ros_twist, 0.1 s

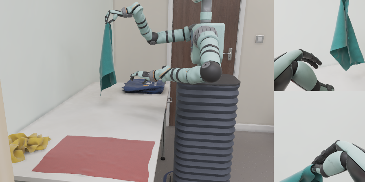R 606 8 1374, 61 8 -79, 78 9 62, 0, tips 12 31 105, 18 39 104, 3 39 106. L 374 210 1051, 44 -64 -63, -89 -19 -42, 54, tips 13 -6 105, 17 -73 106, 3 -73 105. Base. Camera 159 1613 1359, 15 -96 -25, -99 -16 0

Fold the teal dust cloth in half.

right_twist: {linear: {x: -0.034, y: -0.004, z: -0.004}, angular: {x: 0.00, y: 0.00, z: -0.16}}
right_gripper: {position: 0.000}
right_thumb: {thumb_x: 0.000, thumb_y: 0.000, thumb_z: 0.000}
right_index: {index_x: 0.000, index_y: 0.000, index_z: 0.000}
right_middle: {middle_x: 0.000, middle_y: 0.000, middle_z: 0.000}
left_twist: {linear: {x: 0.004, y: -0.057, z: -0.026}, angular: {x: -0.39, y: -0.03, z: 0.26}}
left_gripper: {position: 0.055}
left_thumb: {thumb_x: 0.000, thumb_y: 0.000, thumb_z: 0.000}
left_index: {index_x: 0.000, index_y: 0.000, index_z: 0.000}
left_middle: {middle_x: 0.000, middle_y: 0.000, middle_z: 0.000}
cmd_vel: {linear: {x: 0.000, y: 0.000}, angular: {z: 0.00}}
